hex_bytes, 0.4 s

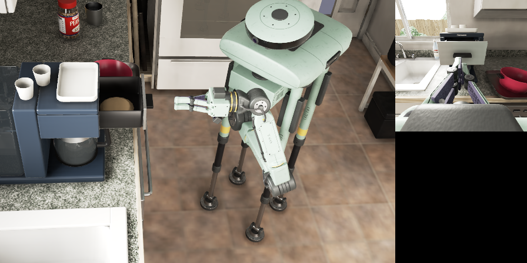R 48 1017 1183, -99 0 -12, -12 0 99, 0. Camera 1261, 7 69 72, 99 -10 0

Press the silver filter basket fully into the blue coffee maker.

8038198F8800800800FFF
